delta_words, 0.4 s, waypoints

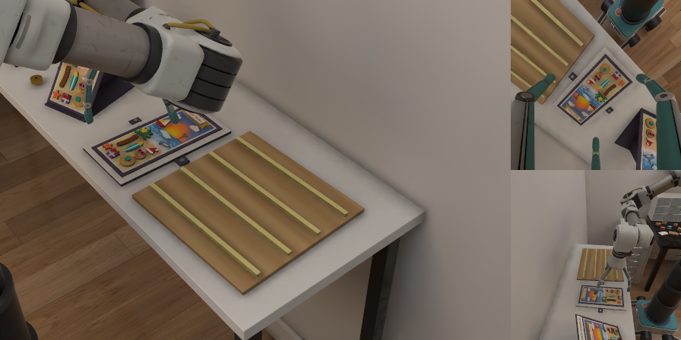R -229 805 1150, 9 99 5, -80 5 60, 175, tips 0 -96 200, 83 48 200, -83 48 200. Base. Camera 925, 0 65 76, 100 0 0

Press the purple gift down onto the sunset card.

R left 5 down 58 away 22 tipaway 3 ccw 16 tipright 6t500500500i500500500m500500500 B500500500
